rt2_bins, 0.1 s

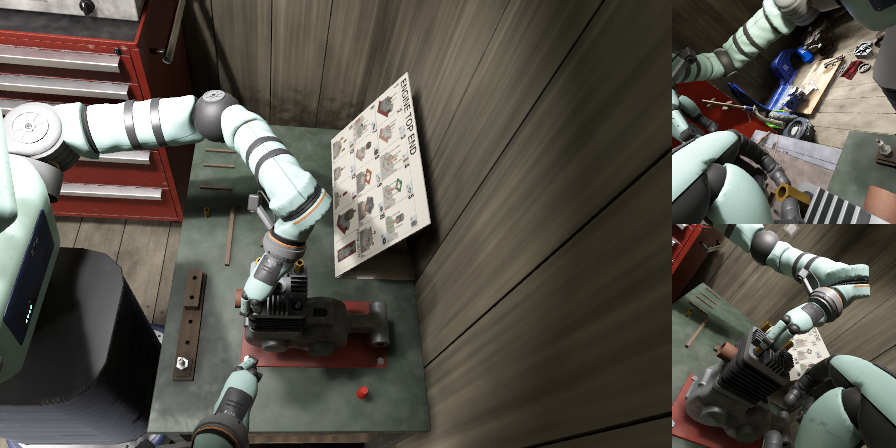R 475 -186 1081, 8 20 -98, 36 91 21, 14, tips 14 20 91, 14 58 92, 6 36 62. L 487 -35 1045, -2 -4 -100, 44 90 -5, 3, tips 14 -28 90, 16 -49 92, 6 -37 53. Base. Camera 512 -331 1797, 12 51 -85, 99 -2 13

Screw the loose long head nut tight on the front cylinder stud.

0 128 128 128 128 128 128 211 128 128 128 128 128 128 128 128 128 128 128 128 128 128 110 255 128 129 129 128 127 129 128 128 128 128 128 128
